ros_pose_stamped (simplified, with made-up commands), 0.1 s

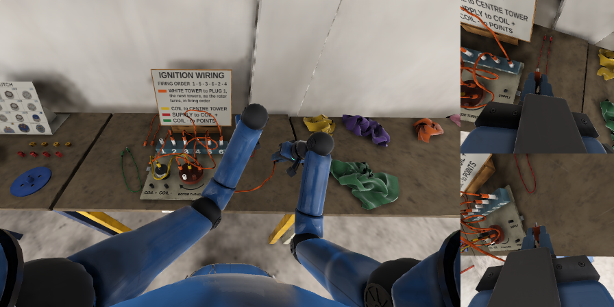R 546 -194 184, 39 37 -85, -13 -89 -44, 13. L 649 -65 282, 68 3 -74, 7 -100 2, 13. Base. Head 0 52. Camera 107 -1 779, 61 0 -79, 0 -100 0
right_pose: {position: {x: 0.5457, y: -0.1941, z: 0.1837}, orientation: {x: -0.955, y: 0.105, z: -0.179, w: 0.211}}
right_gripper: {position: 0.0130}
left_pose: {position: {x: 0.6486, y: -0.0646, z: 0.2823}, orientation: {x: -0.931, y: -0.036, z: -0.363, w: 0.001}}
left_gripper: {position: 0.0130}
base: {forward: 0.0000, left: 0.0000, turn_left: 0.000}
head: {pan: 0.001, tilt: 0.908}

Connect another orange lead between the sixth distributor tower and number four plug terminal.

right_pose: {position: {x: 0.5434, y: -0.1709, z: 0.2218}, orientation: {x: -0.937, y: 0.146, z: -0.188, w: 0.255}}
right_gripper: {position: 0.0004}
left_pose: {position: {x: 0.6563, y: -0.0363, z: 0.3154}, orientation: {x: -0.935, y: -0.114, z: -0.334, w: -0.042}}
left_gripper: {position: 0.0002}
